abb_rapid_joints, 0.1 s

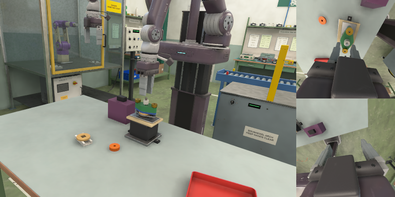R joints 36 10 18 114 -1 38 -36, 324 -384 369, 0 -1 -100, 0 -100 1, 94. L joints -20 33 28 103 0 16 -64, 398 68 210, 2 0 -100, -100 -10 -2, 34. Torso joints 879. Base. Camera 1004 556 438, -75 -59 -31, -63 77 7
T_ROB_R: MoveAbsJ [36.1,9.6,17.7,114.2,-0.7,38.2,-35.6], vmax, fine, tool0;
T_ROB_R: g_MoveTo 94.0;
T_ROB_L: MoveAbsJ [-19.6,33.1,27.5,102.6,-0.5,15.6,-64.4], vmax, fine, tool0;
T_ROB_L: g_MoveTo 34.1;
Set_torso [879.1];
Set_base [0.0,0.0,0.0];

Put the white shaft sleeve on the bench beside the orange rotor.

T_ROB_L: MoveAbsJ [-19.7,32.9,27.8,103.2,-0.3,15.2,-64.8], vmax, fine, tool0;
Set_base [0.1,0.1,0.0];
